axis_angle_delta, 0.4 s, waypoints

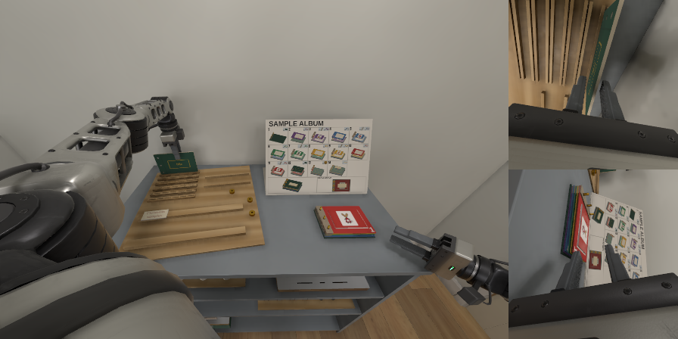R 570 -101 70, 12 98 -15, -14 17 98, 36. L 398 697 116, 2 2 -100, 69 72 3, 23. Base. Camera 109 53 509, 63 49 -60, 62 -79 0

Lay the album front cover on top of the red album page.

right position: 0.0 0.0 0.0; rotation: 0.71 -0.67 -0.20 0.1
left position: 0.0 0.1 0.0; gripper: 0.0
